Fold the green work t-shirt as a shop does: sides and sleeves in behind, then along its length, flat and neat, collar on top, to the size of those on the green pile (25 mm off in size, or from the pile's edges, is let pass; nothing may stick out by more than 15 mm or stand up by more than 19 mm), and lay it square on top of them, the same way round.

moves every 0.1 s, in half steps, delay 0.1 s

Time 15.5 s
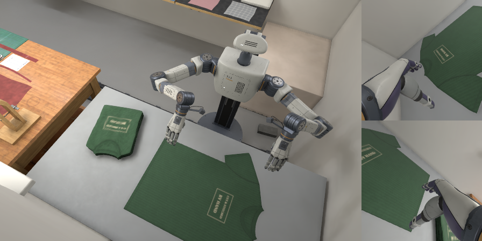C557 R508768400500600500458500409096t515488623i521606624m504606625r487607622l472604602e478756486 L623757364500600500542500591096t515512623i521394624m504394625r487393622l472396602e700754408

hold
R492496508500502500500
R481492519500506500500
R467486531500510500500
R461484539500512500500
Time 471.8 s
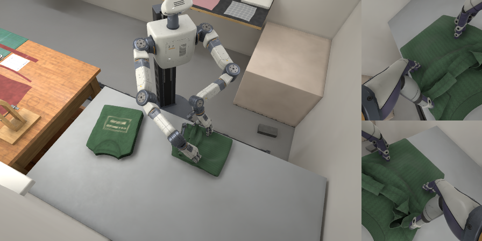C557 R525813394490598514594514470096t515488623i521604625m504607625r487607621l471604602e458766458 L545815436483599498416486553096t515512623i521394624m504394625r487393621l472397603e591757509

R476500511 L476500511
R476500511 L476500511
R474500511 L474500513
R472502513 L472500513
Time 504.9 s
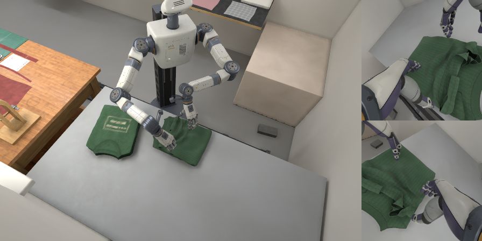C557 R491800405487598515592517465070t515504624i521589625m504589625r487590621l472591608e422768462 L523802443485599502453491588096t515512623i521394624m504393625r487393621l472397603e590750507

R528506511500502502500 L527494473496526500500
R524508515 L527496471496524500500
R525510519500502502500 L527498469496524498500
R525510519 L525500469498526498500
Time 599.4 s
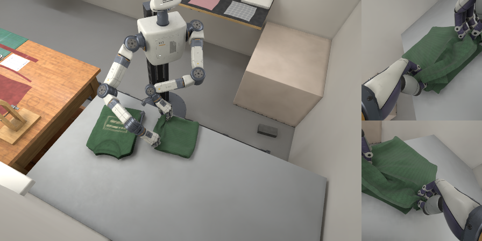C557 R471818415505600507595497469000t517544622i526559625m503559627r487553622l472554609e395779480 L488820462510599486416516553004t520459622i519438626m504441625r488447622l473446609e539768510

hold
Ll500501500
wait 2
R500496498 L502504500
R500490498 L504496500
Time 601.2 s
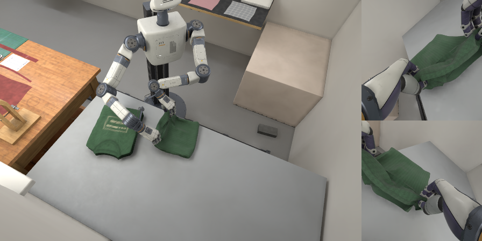C557 R474804414510599505595492469000t514546621i516561625m503559626r487553622l472554609e395775478 L494806459508599487416514553003t520458623i519438627m503443625r488449622l472448609e547758507

R508478498500500498500r500499499 L516480494t501466480
R506480498498500498500m502485493 L514482494m502513494
R504484496498500498500t503531481r500499500l500499500 L514484494
R504488496 L512486494i501529487l500501500
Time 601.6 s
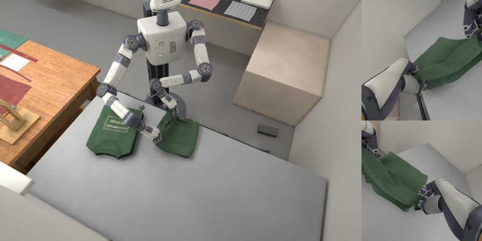C557 R475800413511599504595491469000t517546621i527559625m504558627r487552621l472554609e396774477 L497802458508599487416514553003t520459623i518439627m503443625r488450622l472448609e549755507

R502492498 Lt501465480
L502498498500500502500
Lr500501499
hold
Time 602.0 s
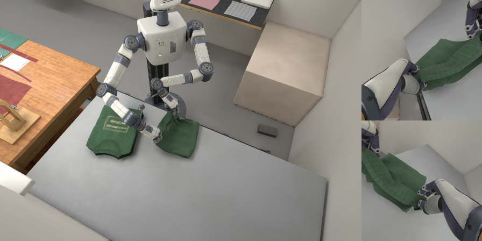C557 R475798413512599504595490469000t517546621i527559625m505559627r487552622l472553609e396774476 L498800457507599487416513553003t521459623i520439627m503443626r488450622l472449609e550755507

hold
Li499530487
hold
Lm502513494
Lr500501500
hold
R504494500500500498500 L502496500t500464479m500514493
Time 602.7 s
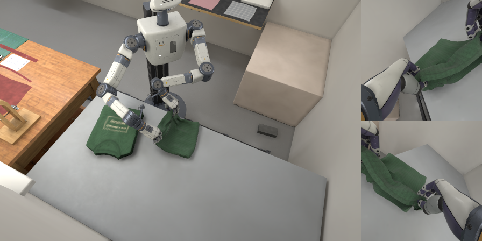C557 R475799413512599504595490469000t517546621i527559625m505559627r487552622l472553609e396774476 L498800457507599487416513553003t521459623i520439627m505443626r488451621l472449609e550755507

R506488498 L506490498498500498500
R508480496498500498500 L510482496e508482498
R510476496498500498500 L510478496l500501500e506474496
R512474496498500496500 L512476496500500498500e510474498
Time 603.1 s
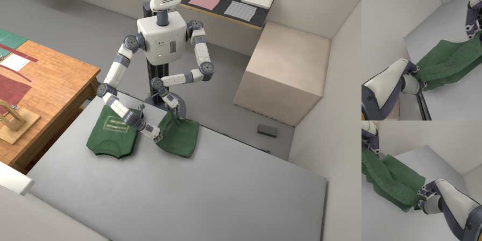C557 R477796412513599503594489469000t517546621i527559625m505559627r487552622l472553609e397773475 L499798456508599486416514553002t521459623i520439627m502444626r488451622l472449609e551752507

R514472494 L512474496e508476498
R514472494500500496500 L514474494e508476498
R514470494 L514472494498498498500e508472498
R512470496498500496500 L514472494e510476500
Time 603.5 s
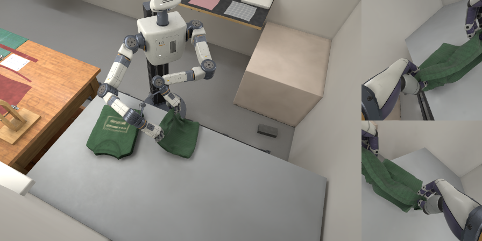C557 R479790411515599503594486469000t517547621i527559625m505559627r487552622l472553609e400771473 L502793455509599486417515553002t521459623i520439627m502444626r488451622l472450609e553747506

R512470494 L512474496500500498500e508478500
R512472494498500496500 L512476496500500498500e508478500
R512474496 L512476496e508476500
R510478496 L510480496498500498500e506476500
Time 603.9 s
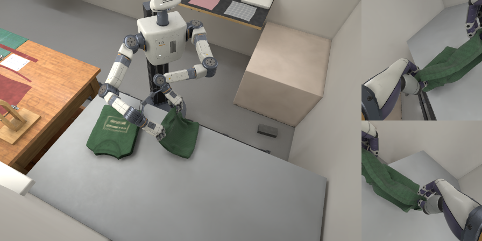C557 R482784410518598501594484469000t517547621i527559625m505559627r487552622l472553609e402770472 L505787454510598486417517553002t521459623i520439627m502444626r488451622l472450609e555742506

R508480496498500498500 L508482496e504476500
R504488498 L506490498e502486500
Le502490500
L500500500
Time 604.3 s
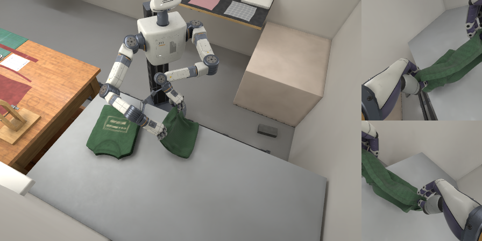C557 R483781409519598501594482470000t517547621i527559625m505559627r487552622l472553609e403769471 L506784454511598485417518553002t521459623i520439627m502444626r488451622l472450609e556739506

hold
hold
hold
hold
hold
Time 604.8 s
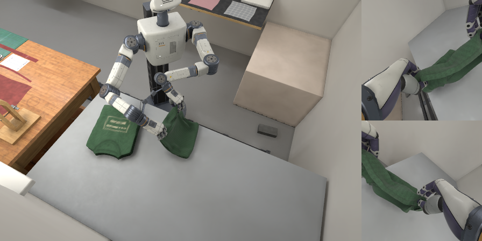C557 R483781409519598501594482470000t517547621i527559625m505559627r487552622l472553609e403769471 L506784454511598485417518553002t521459623i520439627m502444626r488451622l472450609e556738506

Re498496502 Le498502500
R500494500 L500494500
R500484500e500482500 L500484502e500484500
R500472500e500470500 L500472502e500470500
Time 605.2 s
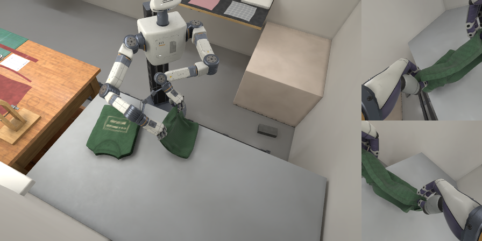C557 R483780409519598501594483470000t517547621i527559625m505559627r487552622l472553609e403768471 L506783454511598485417517553002t521459623i520439627m502444626r488451622l472450609e556738506

R500460500e500458500 L500460500e498458500
R500452502e500454500 L500452500e498456500
R500440500e502448498 L500440500e500448500
R500442500e502448498 L500442500e500448500
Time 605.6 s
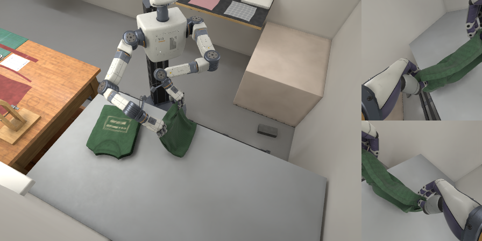C557 R483770409519598501594482470000t517547621i527559625m505559627r487552622l472553609e403758471 L506773454511598485417518553002t521459623i520439627m502444626r488451622l472450609e556728506

R500450500e500452500 L500450500e500450500
R500456502e500456500 L500456500e498454500
R500456500e500456500 L500454500e498456500
R500456500e500456500 L500454502e500456500
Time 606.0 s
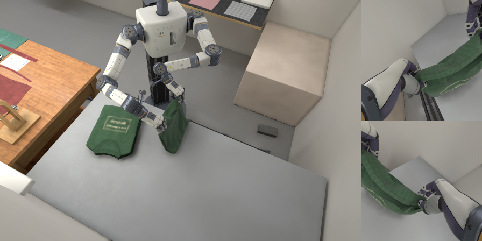C557 R483760409519598501594482470000t517547621i527559625m505559627r487552622l472553609e403749471 L506763453511598485417518553002t521459623i520439627m502444626r488451622l472450609e556718506

R500454500e500454500 L500454502e500456500
R500454500e500454500 L500456500e498454500
R500456500e500456500 L500456500e498456500
R500458500e500458500 L500458500e498456500
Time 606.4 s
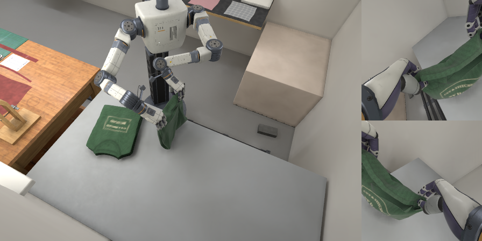C557 R483751409519598501594482470000t517547621i527559625m505559627r487552622l472553609e403739471 L506754454511598485417518553002t521459623i520439627m502444626r488451622l472450609e556709506

R500458500e500458500 L500456500e500458500
R500458500e500458500 L500458500e498458500
R500458500e500456500 L500456500e498458500
R500458502e498456500 L500458500e498456500
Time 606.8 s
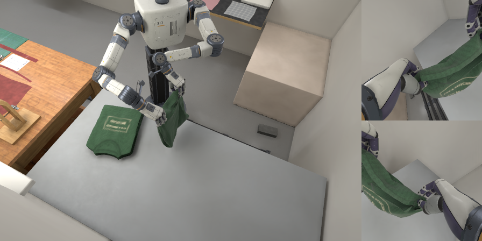C557 R483742409519598501594482470000t517547621i527559625m505559627r487552622l472553609e403730471 L506745454511598485417518553002t521459623i520439627m502444626r488451622l472450609e556701506

R500462502e498460502 L500462500e500460500
R500472500e498466504 L500472502e498466500
R500484500 L500486502e500478500
L500496500e500490500
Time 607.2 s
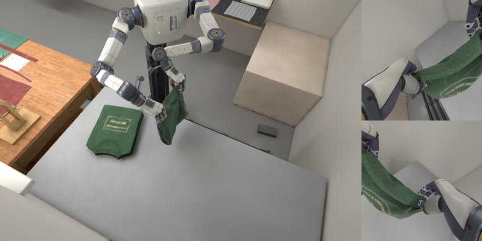C557 R483736409519598501594482470000t517547621i527559625m505559627r487552622l472553609e403723471 L506739454511598485417518553002t521459623i520439627m502444626r488451622l472450609e556693506

Le500500500
R500498498
hold
hold
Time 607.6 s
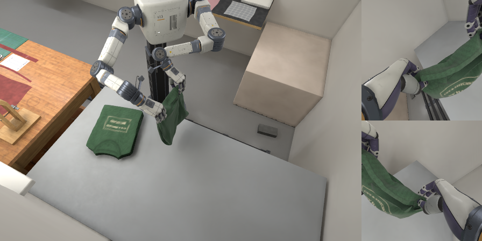C557 R483736409519598501594482470000t517547621i527559625m505559627r487552622l472553609e403724471 L506740454511598485417518553002t521459623i520439627m502444626r488451622l472450609e556694506

hold
hold
hold
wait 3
R498498506502502500500 L502498504
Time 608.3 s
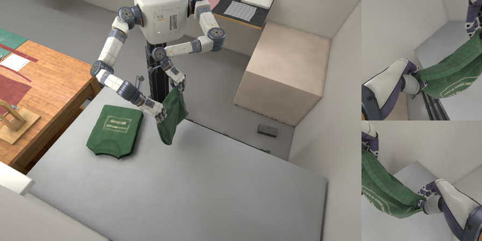C557 R483736409519598501594482470000t517547621i527559625m505559627r487552622l472553609e403724471 L506739454511598485417518553002t521459623i520439627m502444626r488451622l472450609e556694506

R496498510502504500500 L502498508502502500500e508488502
R494498514500504502500 L502498510502504502500e510480502
R495498518500506502500e490496502 L502498512502506502500e512478504
R495498522502506502500e482504509 L502498516500506502500e516486506
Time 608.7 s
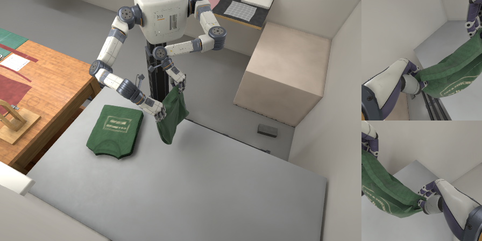C557 R483736411518598501593484467000t517547621i527559625m505559627r487552622l472553609e400723472 L506739455510598485418516555002t521459623i520439627m502444626r488451622l472450609e558690507

R493498524502508502500 L505498518500508502500
R491496524502508502500 L505496518502508502500
R491496526502508502500 L505498520502508502500e520480507
R491498530502510502500 L505500522502510502500e518474507
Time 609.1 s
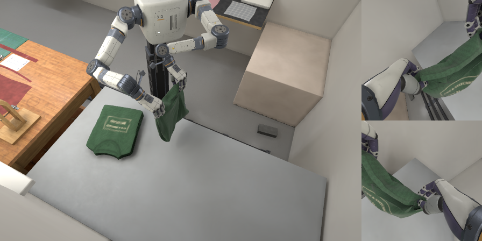C557 R481735416516599501591485461000t517547621i527559625m505559627r487552622l472553609e396724474 L507739459508599486421515559002t521459623i520439627m502445626r488451622l472450609e561689508

R491496532500510502500 L505498522502510502500e522474509
R489496534502510502500 L505496524502510502500e522480509
R491496534502510502500 L507498524502512502500e524478511
R489496534502512504500 L505498524502512504500e522478511
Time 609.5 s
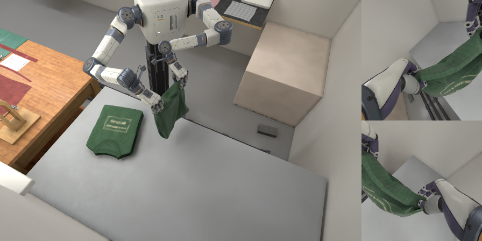C557 R479735423515599501588487454000t517547621i527559625m505559627r487552622l472553609e390724477 L508739464505599486426513566002t522459623i520439627m502445626r488451621l472450609e566684510

R489496536502512504500 L507498524502512504500e524478513
R489496538502512504500 L507498526502512502500e520484511
R489496540504512502500 L505498526502512502500
R489496540504512502500 L505498526504512504500
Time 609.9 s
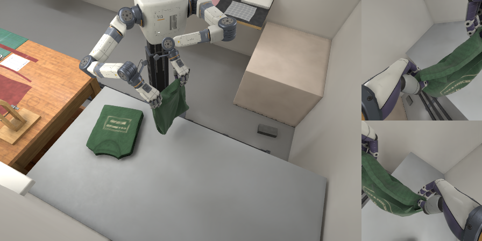C557 R477734431513599501584490446000t517547621i527558625m505559627r487552622l472553609e385723480 L509739469502599487432511572002t522459623i520439627m502445625r488451621l472450609e570681512

R489496540502512504500 L505498526504512504500
R489496540502514504500 L505498526504514502500i499530487
R489496542504514502500 L505498526502514502500
R489496540504512502500 L505498526502514502500t499464479r500501500
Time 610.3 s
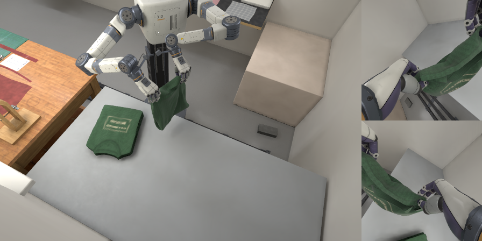C557 R474734439511599502578492438000t517547621i527558625m505559627r487552622l472553609e381721483 L510738474499599489438508578002t523459623i521439627m502445625r488451621l472450609e576681515

R489494540502512504500 L505498526502512504500
R489496540502512504500 L505498524502512504500
R491496540504512502500 L505498522504512502500
R491496538504512502500 L503498522504512502500
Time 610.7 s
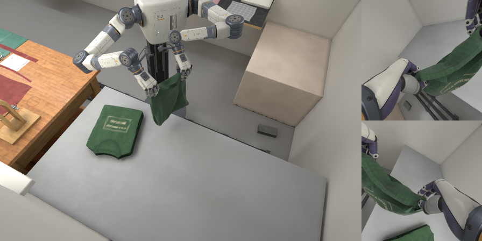C557 R472733448510600503573495432000t517547621i527558625m505559627r487552622l472553609e377720485 L511738479496600491446505584001t523459623i521439627m503446625r488452621l472450609e580681518

R491496536502512502500 L503498522502512502500
R491496534502510502500 L503498522502512502500
R493496534504510502500 L503498520502510502500
R493496534504510502500 L503498518504510502500
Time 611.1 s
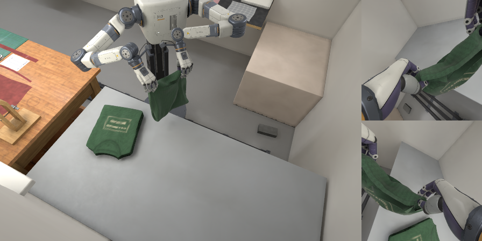C557 R471732455509600504567497426000t517547621i527558625m505559627r487552622l472553609e375718486 L511738484494600493452503588001t523459623i521439627m503446625r488452621l472450609e584681520

R493498530502510502500 L503500518504510502500
R493498526502508502500 L502500516502508502500e514492512
R495498524502508502500 L500498514502508502500
R495496524502506502500 L500498512502508500500
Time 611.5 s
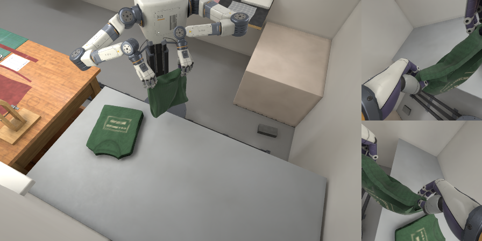C557 R469732461508600504562499422000t517547621i527558625m505559627r487552622l472553609e374717487 L512738487493600496458501591001t524459623i521439627m503446625r488452621l472450609e587680523

R497498522502506502500 L500498512502506500500
R496498516502506502500 L502500510500504500500
R498498512 L502500506500504502500
R498498508m499484492 L500500504
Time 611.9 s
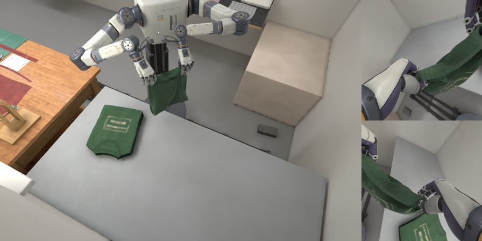C557 R468731464507600505559500419000t516547621i527558625m505559627r487552622l472553609e374717487 L512738489492600497461500592001t524459623i521439627m503446625r488452621l472450609e588680524

L500498502
hold
Ri493480491r500499500
Rt506530482
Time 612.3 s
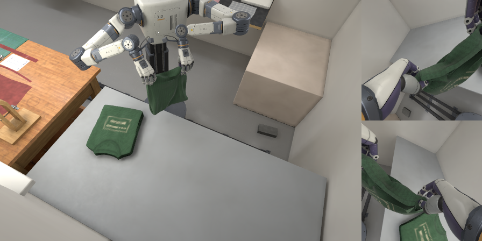C557 R468731465507600505559500419000t515547621i527557625m502558627r487552622l472553609e374717487 L512737489492600497462500592001t524459623i521439627m503446625r488452621l472450609e589680524

hold
hold
Rt506530481 B500500496
L500500500 B500500486
B500500474
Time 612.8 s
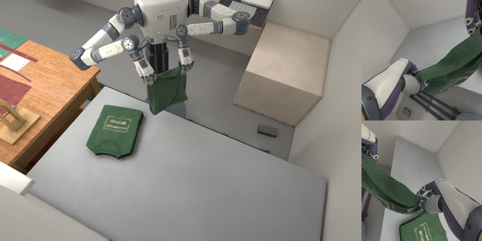C557 R468731465507600505559500419000t515548621i529555625m502558627r487551622l472553609e373717488 L511737489492600497462500593001t524459623i521439627m503446625r488452621l472450609e588680522

B500500461
B500500449
B500500439
Lt497464479 B500500431
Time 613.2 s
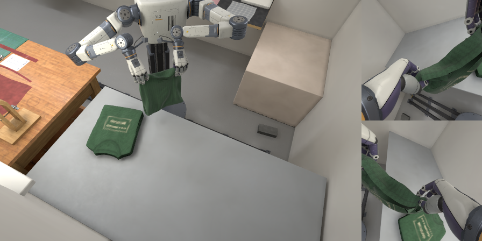C557 R453731467508600504548500412000t515548621i529555625m502558627r487551622l472553609e360717504 L500738485491600498474500597001t524459623i521439627m503447625r488452621l472450609e578680507

Rl500499501 B500500427
B500500423
Li498530486 B500500420
Rt506530481 B500500421
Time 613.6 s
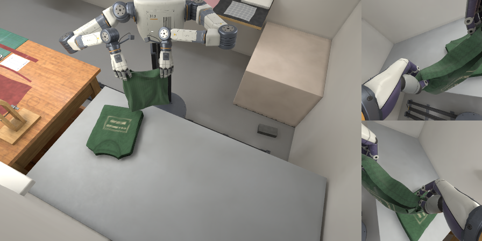C557 R429731475508600503528500404000t515548621i529554624m502558627r487551622l472552610e346717532 L478738483491600500496500600000t525458623i521439627m503447625r488452621l472450609e559680487

B500500425
Rm503484492 Lt496464479 B500500429
Rr500499499 B500500436
Ri491484492 Lm502510495l500501500 B500500446
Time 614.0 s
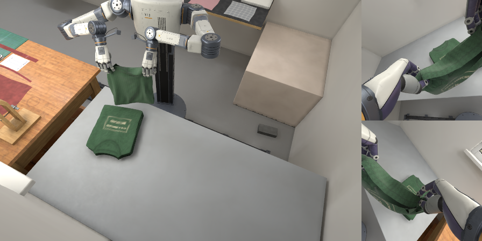C557 R406731487509600501507500400000t514548621i529554624m502558627r487551622l472552610e338717560 L456738485491600502517500599000t526458623i522439627m503448624r488452621l472450609e537680472

B500500456
B500500468
Ri493482491 B500500481
hold
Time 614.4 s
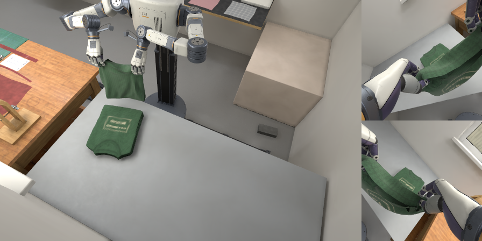C557 R395731496509600500495500400000t514549621i526555625m502559627r487551622l472552610e336717574 L445737488492600503529500596000t527458623i522439627m504448625r488452621l472451609e526680466

hold
R502500498500502500500
hold
hold
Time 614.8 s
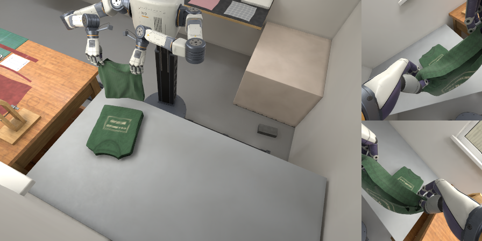C557 R395731496509600500494500400000t514549621i527555625m502559627r487551622l472552610e336717573 L444737488491600503529500596000t527458623i522439627m504448625r488452621l472451609e526680466

hold
hold
hold
hold
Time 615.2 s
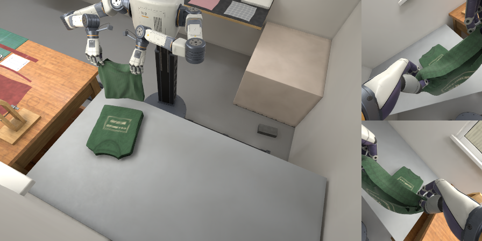C557 R395731497509600499494500400000t514549621i527555625m502559627r487551622l472552610e336717573 L444737488492600503529500596000t527458623i522439627m504448625r488452621l472451609e526680466

hold
hold
R500508500 L500508500
R500516500500498500500 L500518498
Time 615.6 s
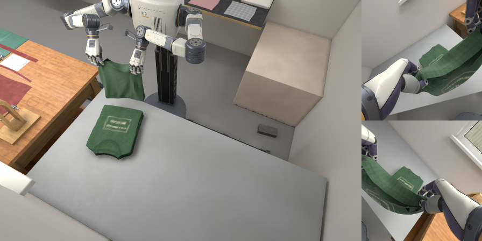C557 R395731496509600499494500400000t514549621i527555625m502559627r487551622l472552610e336717574 L444738488491600503529500596000t527458623i522439627m504448624r488452621l472451609e526680466

R500522500 L502524498
R498522498 L502524498
R500524498 L500522500
R500524498 L500522500
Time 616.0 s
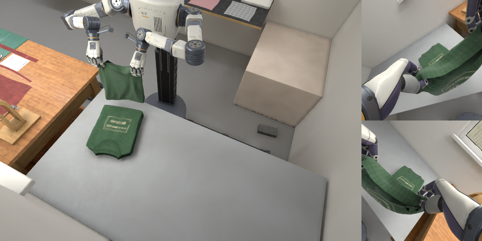C557 R395736496509600500495500400000t514549621i527555625m502559627r487551622l472552610e336718576 L445742487492600503529500596000t527458623i522439627m504448625r488452621l472451609e526683466

R500524498 L500524498
R498522498 L500524496
R498522490 L498522490
R498520484 L497520482
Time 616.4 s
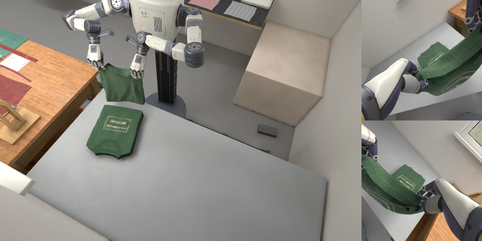C557 R395741496509600500495500400000t514549621i527555625m502559627r487551622l472552610e337720577 L444747487492600503529500596000t527458623i522439627m504448625r488452621l472451609e525687465

R497518476 L495518476
R497514472 L495516472e510502500
R495510468 L495512470
R495508468 L495506468
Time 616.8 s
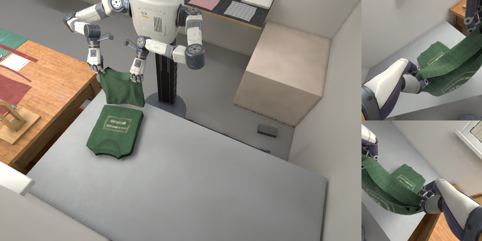C557 R394744491509600500495500400000t514549621i527555625m502559627r487551622l472552610e338723574 L443751482492600503529500596000t527458623i522439627m504448625r488452621l472451609e527688465

R493506468502500500500 L495504466502500500500
R493504466504500500500 L495504464
R495504464 L495504464502500500500
R495506464504500500500 L493504464504500500500
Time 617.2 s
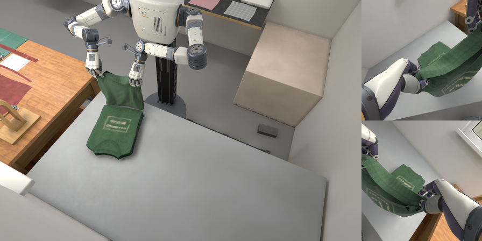C557 R393745484509600502495502400000t514549621i527555625m502559627r487551622l472552610e340726568 L442752475492600504529498596000t527458623i522439627m504448625r488452621l472451609e530689465

R493504464 L493504464504500500500
R493504464504500500500 L495504464504500500500e504496502
R495506466 L495506466
R495508468504500500500 L495508466502500500500
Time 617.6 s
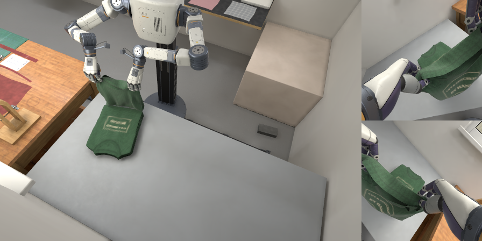C557 R392747477509599504495505400000t514549621i527555625m502559627r487551622l472552610e343728561 L441753468492599507529496595000t527458623i522439627m504448624r488452621l472451609e531689465

R493510468 L495510468504500500500
R495512468502502500500 L495510470504500500500
R495512470502502500500 L495512470
R495512472502500500500 L495514472502500500500
